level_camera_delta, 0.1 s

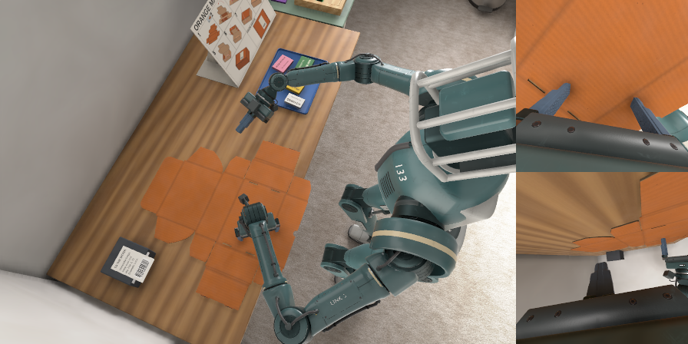R -126 1080 639, -66 43 -62, 71 9 -70, 0. L -65 1156 287, 0 100 0, 97 0 24, 110. Base. Camera 1171, -5 91 40, 100 6 0

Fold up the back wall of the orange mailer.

R500511500500500500501 L522504503500503500501 B500500500
